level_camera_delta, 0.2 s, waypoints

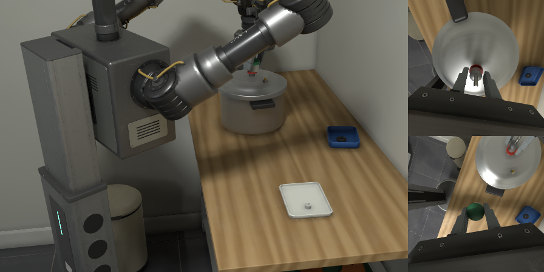R 129 576 1573, -22 94 26, 77 0 64, 34. L 139 661 1787, 0 100 0, 95 0 -32, 34. Base. Camera 1702, -2 46 89, 100 4 0

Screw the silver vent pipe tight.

R500500500500500500466 L500500500500442500500 B500500500
